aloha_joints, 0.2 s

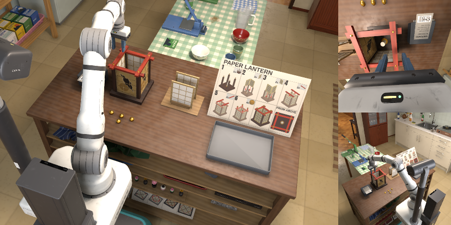R joints -14 34 75 0 71 16, 660 155 259, 0 0 -100, 2 100 0, 40. Torso joints 490. Base. Camera -476 -407 1282, 63 16 -76, 31 -95 6
[-0.253, 0.600, 1.307, -0.001, 1.231, 0.273, 0.36, 0.490, 0.000, 0.000, 0.000]

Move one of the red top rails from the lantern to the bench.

[-0.252, 0.614, 1.321, 0.000, 1.203, 0.272, 0.36, 0.490, 0.000, 0.000, 0.000]
